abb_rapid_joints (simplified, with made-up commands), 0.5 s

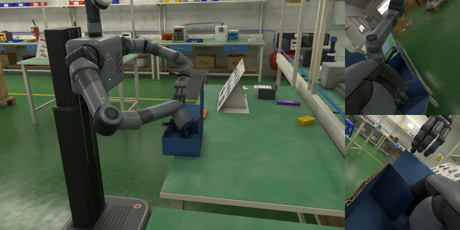R joints 32 42 -54 104 97 -42 -56, 456 39 808, -1 40 -92, -2 92 40, 31, tips 17 23 123, 26 71 125, 6 71 125, -15 79 121. L joints 14 85 -26 128 122 -53 -64, 404 185 922, 1 -21 -98, 2 98 -21, 43, tips 17 -16 123, 26 -76 125, 6 -75 124, -15 -72 121. Torso joints 660. Base. Camera 666 -1320 1413, -18 92 -35, 98 19 -2
T_ROB_R: MoveAbsJ [31.5,42.1,-54.0,104.2,96.6,-41.8,-56.4], v10, fine, tool0;
T_ROB_R: g_MoveTo 31.1;
T_ROB_R: Set_thumb [17.5,23.3,123.0];
T_ROB_R: Set_index [25.7,70.9,124.8];
T_ROB_R: Set_middle [5.6,70.9,124.7];
T_ROB_R: Set_ring [-15.5,79.3,121.0];
T_ROB_L: MoveAbsJ [14.5,85.1,-25.7,127.9,121.8,-53.3,-63.7], v10, fine, tool0;
T_ROB_L: g_MoveTo 43.0;
T_ROB_L: Set_thumb [16.6,-16.3,123.4];
T_ROB_L: Set_index [26.2,-76.2,124.7];
T_ROB_L: Set_middle [5.6,-75.4,124.3];
T_ROB_L: Set_ring [-14.8,-71.9,121.1];
Set_torso [660.3];
Set_base [0.0,0.0,0.0];

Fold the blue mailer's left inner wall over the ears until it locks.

T_ROB_R: MoveAbsJ [35.3,45.2,-52.8,112.0,92.9,-42.9,-45.0], v150, fine, tool0;
T_ROB_R: g_MoveTo 47.2;
T_ROB_R: Set_thumb [16.9,14.0,123.7];
T_ROB_R: Set_index [26.7,80.1,124.9];
T_ROB_R: Set_middle [5.6,80.1,124.7];
T_ROB_R: Set_ring [-15.4,79.5,121.0];
T_ROB_L: MoveAbsJ [9.1,75.7,-18.0,101.2,139.8,-71.7,-88.8], v300, fine, tool0;
T_ROB_L: g_MoveTo 52.4;
T_ROB_L: Set_thumb [16.2,-11.6,123.1];
T_ROB_L: Set_index [26.9,-80.2,124.8];
T_ROB_L: Set_middle [5.6,-81.3,124.9];
T_ROB_L: Set_ring [-15.8,-80.5,121.1];
